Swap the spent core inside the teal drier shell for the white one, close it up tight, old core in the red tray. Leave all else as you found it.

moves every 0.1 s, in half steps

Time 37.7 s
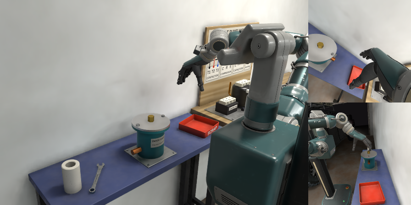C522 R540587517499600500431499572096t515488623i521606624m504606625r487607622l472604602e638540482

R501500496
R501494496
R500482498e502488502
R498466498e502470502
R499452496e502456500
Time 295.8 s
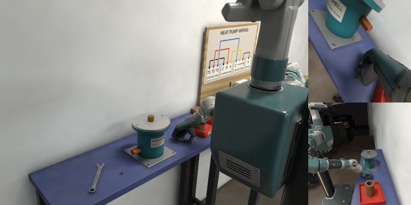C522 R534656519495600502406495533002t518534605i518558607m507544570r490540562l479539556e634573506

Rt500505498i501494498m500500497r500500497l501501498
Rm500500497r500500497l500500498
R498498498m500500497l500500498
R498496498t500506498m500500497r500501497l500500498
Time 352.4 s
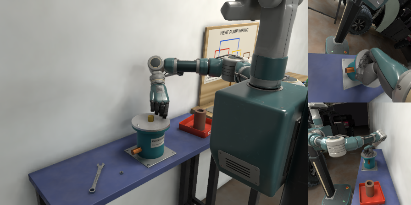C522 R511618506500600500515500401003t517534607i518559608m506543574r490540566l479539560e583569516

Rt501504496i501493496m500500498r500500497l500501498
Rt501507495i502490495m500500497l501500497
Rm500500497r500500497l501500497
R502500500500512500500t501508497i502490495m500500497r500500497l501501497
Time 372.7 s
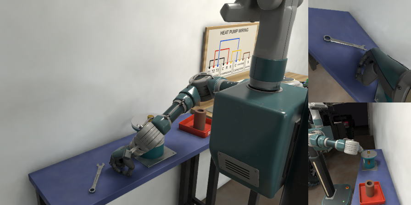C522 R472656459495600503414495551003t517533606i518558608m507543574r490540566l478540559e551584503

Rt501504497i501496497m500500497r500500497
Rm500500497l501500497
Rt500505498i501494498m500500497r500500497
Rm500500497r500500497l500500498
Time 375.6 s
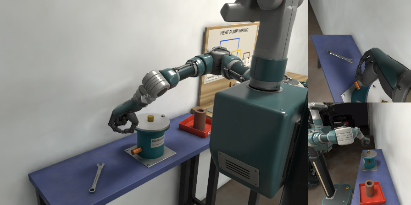C522 R474615463495600501401495516003t518534606i519558608m507545563r490543556l478542551e565560511

R508496513500460500500
R509496511500460500500
R509496511500458500500
R508494513500458502500
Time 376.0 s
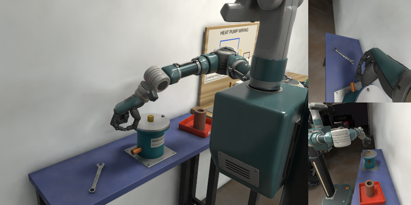C522 R476614465495600500401495488003t518534606i519558608m507545563r490543556l478542551e572560513

R508496513500458502500
R508496513500460500500
R509496511500460500500
R507496511500458500500
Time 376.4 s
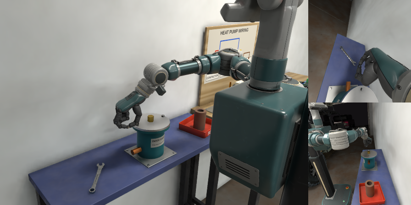C522 R478613468495600498408495461003t518534606i519558608m507545563r490543556l478542551e576562514

R508498513500458500500
R508496513500458500500
R509496511502458500500
R509496511502458500500e490518499
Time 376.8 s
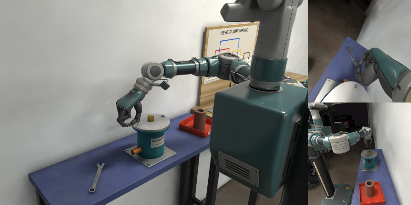C522 R479612471496600497424495436003t518534606i519558608m507545563r490543556l478542551e577567515

R509496511500458500500e488514498
R509496511500460500500
R509496511500458500500
R507496511500458500500
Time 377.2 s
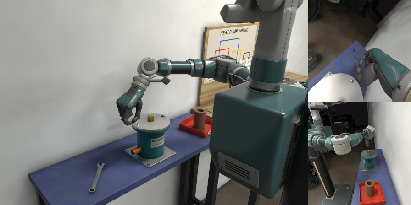C522 R481611474497600496445495417003t518534606i519558608m507545563r490543556l478542551e574569514

R507496511500458500500
R509496511500460500500
R509494511502460500500
R509494511502458500500e469500490
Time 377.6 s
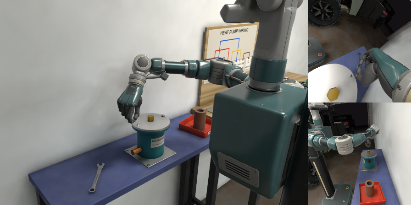C522 R483610477498600495471495405003t518534606i519558608m507545563r490543556l478542551e569572513

R507496511500458500500e463492489
R509496511500458500500e465494488
R509496511500460500500
R509494511502460500500
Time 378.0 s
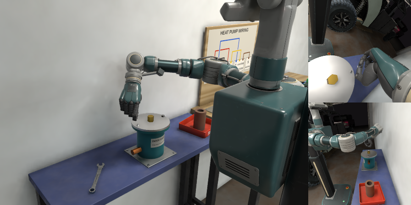C522 R484610480499600494499494400003t518534606i519558608m507545563r490543556l478542551e563571510

R509500511502460498500
R507494511500460498500
R507496509500464500500
R507500507500470500500
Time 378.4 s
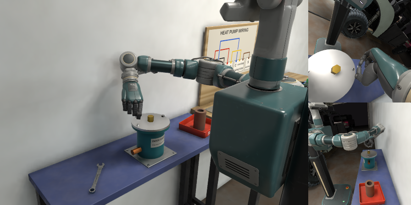C522 R486609483501600495525495403003t518534606i519558608m507545563r490543556l478542551e556571508

R505508505502478500500
R504516502502486498500
R502514498
R501506496500498500500
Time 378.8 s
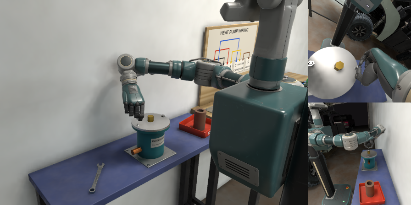C522 R486612483502600495533495406003t518534606i519558608m507545563r490543556l478542551e554572506

hold
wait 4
R500502498
R500506498
R501510496
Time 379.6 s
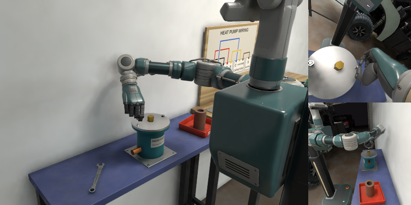C522 R486612483501600495534495406003t518534606i519558608m507545563r490543556l478542551e554572507

R501512496
R501512496t501505498i501493496e494498499
R500512498
R500510498
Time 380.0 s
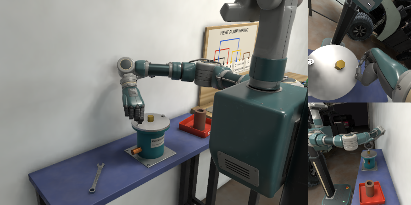C522 R486615483501600495534495406003t518534606i518558608m507545563r490543556l478542551e554572507

R501510496
R501508496
R501506496
R500504498
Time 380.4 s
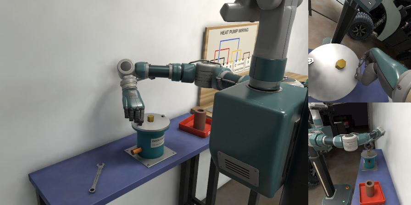C522 R486617483501600495534495406003t518534606i518558608m507545563r490543556l478542551e554573507

R500504498t500507497
R500500498
hold
hold
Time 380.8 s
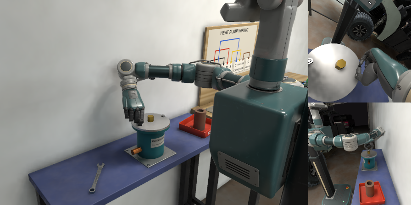C522 R486617483501600495534495406003t518534606i518558608m507545563r490543556l478542551e554573506

hold
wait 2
R500500500500516498500
R500500500500536498500
R500500500502560500500
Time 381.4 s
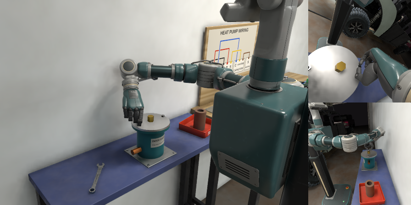C522 R486617483501600495519495402003t518534606i518558608m507545563r490543556l478542551e557574508

R500500500502578500500e577506530
R500500502500598500500
R502502502500612500500e605490532
R502500502500616500500
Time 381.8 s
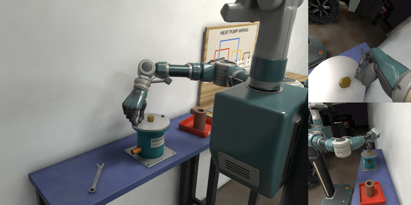C522 R486617483498600496453496412002t518535606i518559608m507545563r490543556l478542551e574574514

R502500502500614502500e594460518
R500500500500602502500e571436509
R502500500500586502500e546420502
R502500500500576500500
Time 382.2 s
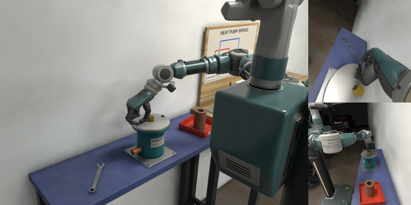C522 R486617484496600498409496459002t518535606i518559608m507545563r490543556l478542551e588562516

R502500498500572500500
R502500498500572500500e499460494
R502500498500572500500
R502500496500576498500
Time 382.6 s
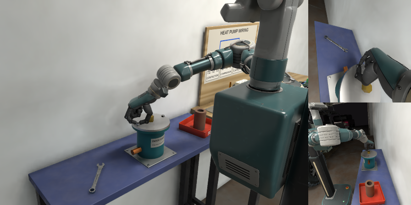C522 R486617484496600500400496508002t518535606i518559608m507545563r490543556l478542551e588554515

R502500496500586498500
R502500496502596500500
R502500496502606500500e411492483
R502500496502614498500
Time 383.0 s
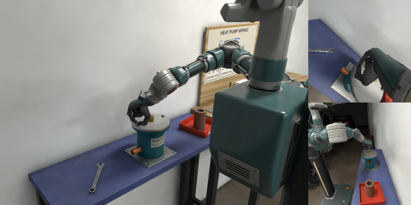C522 R487617484496600503427495568002t518535606i518558608m507545563r490543556l478542551e577553514

R502500496500620498500e382494463
R502500496502616498500
R502500496502578498500
R502500496502534498500
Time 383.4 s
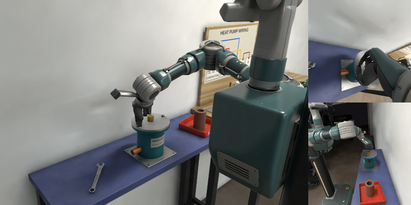C522 R487617484499600505484495599002t518535606i518558608m507545563r490543556l478542551e557553507

hold
R502500496500500500500
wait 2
R500496498
R500494498
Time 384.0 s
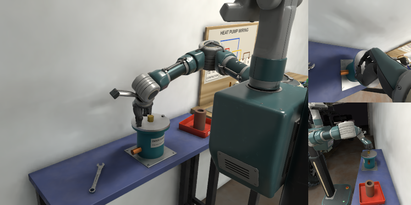C522 R487617484499600505485495599002t519534606i518558608m507545563r490543556l478542551e556554506

hold
hold
hold
R501502496500496500500t500503498i501496498
R502506496498490500500t500501500i500499500
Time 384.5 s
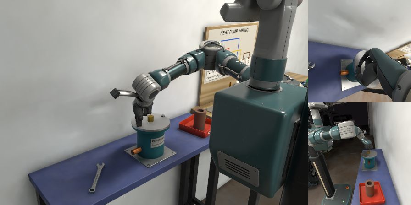C522 R487617484499600505483495598003t519534606i518558608m507545563r490543556l478542551e556553506

R502506498498466500500t500499500i500501500e532496514
R500506498498438500500t500498500i500502500
R500504498498408500500t500497500i500503500
R500502498498392500500t500496501i500503500e603506533
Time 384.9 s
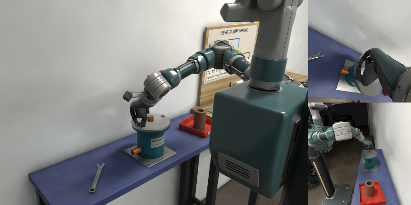C522 R487618484499600503440497580006t519532607i518561608m507545563r490543556l478542551e566553511

R500498500498386500500t499496500i499506499m500499504r500499502l500499501
R498496498498386502500m500498507r500498506l501498505e596502518
R496498498498398502500i499502500m500498507r500499504l500499504e571490509
R496498498498412502500m499500506r500497504l501499506
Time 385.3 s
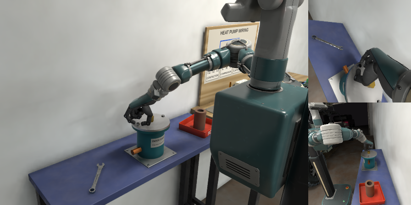C522 R487618484499600501402498519011t518529606i517566608m507543570r490541560l478540555e584553515

R496498499498422502500r500498504
R498498500498426502500m500501503l501499504
R498498500500428500500m500500502r500500502l500500502
R498498498502426500500r500500502e495554507
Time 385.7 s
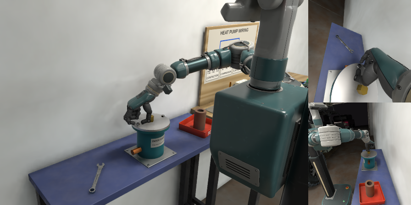C522 R486617484499600500405499469011t518529606i517565608m506543574r490539564l479539559e588554515

R497500496500418500500e481586506
R499502496500408500500r500501501
R499502496500398500500
R499496494502388500500
